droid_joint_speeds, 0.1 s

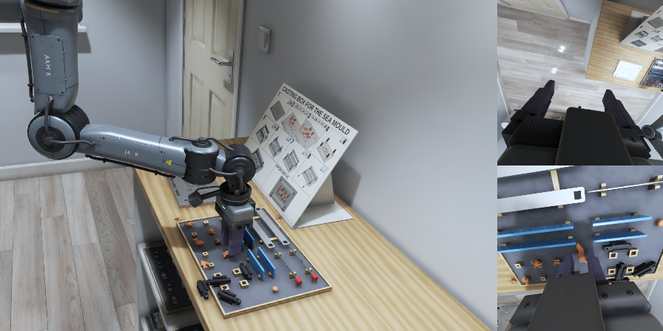R joints -9 -4 24 96 -9 -87 -19, 346 -373 38, 0 1 -100, 7 -100 -1, 28. L joints 153 49 -142 106 -83 35 131, 440 374 555, 0 0 -100, 0 -100 0, 94. Torso joints 726. Base. Camera -6 -1152 665, 39 81 -44, 91 -40 8

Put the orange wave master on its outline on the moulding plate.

[-0.02, 0.00, -0.01, -0.05, 0.00, 0.06, 0.01, 0.70, 0.00, 0.00, 0.00, 0.00, 0.00, 0.00, 0.00, 0.00, 0.000, 0.000, 0.000, 0.00]
